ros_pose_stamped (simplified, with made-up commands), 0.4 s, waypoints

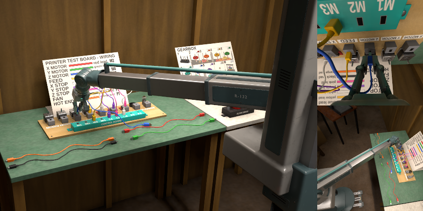R 946 473 880, 50 1 -87, 1 100 1, 13. Base. Camera -798 1046 1691, 79 -47 -40, -49 -87 4
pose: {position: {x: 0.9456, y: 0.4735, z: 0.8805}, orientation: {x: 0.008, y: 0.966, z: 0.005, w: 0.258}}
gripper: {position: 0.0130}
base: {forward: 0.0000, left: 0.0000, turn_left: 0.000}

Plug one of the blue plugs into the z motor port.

pose: {position: {x: 0.9457, y: 0.4735, z: 0.8698}, orientation: {x: 0.008, y: 0.966, z: 0.005, w: 0.258}}
gripper: {position: 0.0000}
base: {forward: -0.0001, left: 0.0000, turn_left: 0.000}
